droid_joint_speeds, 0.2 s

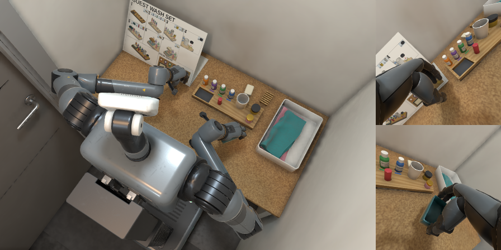R joints -1 34 -54 121 -19 -96 94, 397 -152 127, -1 0 -100, 80 -61 0, 75, tips 17 2 124, 28 93 125, 6 93 125, -16 88 121. L joints 17 57 -57 116 11 -54 63, 497 163 129, -1 0 -100, -98 19 1, 36, tips 17 -20 124, 26 -72 125, 6 -73 125, -15 -73 121. Torso joints 815. Base. Camera -81 -230 1408, 31 19 -93, 52 -86 0

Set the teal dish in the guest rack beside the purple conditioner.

[0.00, 0.00, 0.01, 0.00, 0.00, 0.01, 0.00, 0.37, 0.000, 0.000, 0.000, 0.000, 0.000, 0.000, 0.000, 0.000, 0.000, 0.000, 0.000, 0.000, 0.01, -0.01, 0.00, 0.00, 0.00, -0.01, 0.00, 0.63, 0.000, 0.000, 0.000, 0.000, 0.000, 0.000, 0.000, 0.000, 0.000, 0.000, 0.000, 0.000, 0.000, 0.000, 0.000, 0.41]
